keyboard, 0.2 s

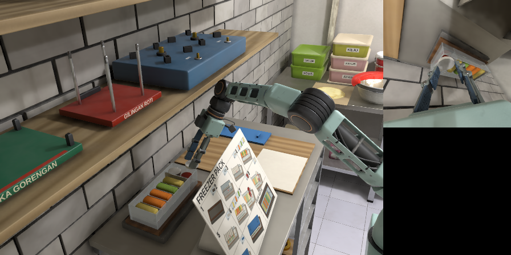R -30 669 1048, -47 87 -13, 28 0 -96, 48. Base. Camera 825, -2 46 89, 100 5 0

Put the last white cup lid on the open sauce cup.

> a2 f2 s1 x10
